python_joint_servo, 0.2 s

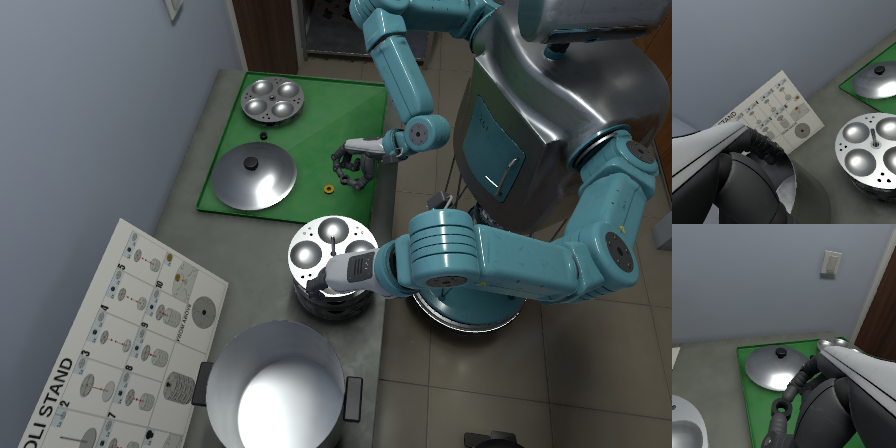R joints 124 1 -111 104 -104 98 1, 504 -17 181, 51 18 -84, 34 -94 0, 8, tips 18 31 106, 18 62 108, 6 45 63. L joints 120 37 -74 50 95 -94 -7, 604 301 368, -14 -3 -99, -88 45 11, 96, tips 15 12 123, 21 -106 124, 4 -106 125. Torso joints 281. Base. Camera 717 536 989, -17 -49 -86, -93 36 -2
right.servo_j([2.170, 0.012, -1.937, 1.822, -1.809, 1.713, 0.020])
right.gripper.move(0.008)
right.move_thumb(0.018, 0.031, 0.106)
right.move_index(0.018, 0.062, 0.108)
right.move_middle(0.006, 0.045, 0.063)
left.servo_j([2.092, 0.640, -1.290, 0.875, 1.665, -1.634, -0.127])
left.gripper.move(0.096)
left.move_thumb(0.015, 0.012, 0.123)
left.move_index(0.021, -0.106, 0.124)
left.move_middle(0.004, -0.106, 0.125)
torso.move(0.281)
base.move(0.000, 0.000, 0.000)

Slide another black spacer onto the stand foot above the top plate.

right.servo_j([2.187, -0.026, -1.880, 1.688, -1.845, 1.658, -0.185])
right.gripper.move(0.000)
right.move_thumb(0.018, 0.035, 0.104)
right.move_index(0.019, 0.054, 0.104)
right.move_middle(0.006, 0.046, 0.063)
left.servo_j([2.091, 0.640, -1.289, 0.875, 1.665, -1.633, -0.127])
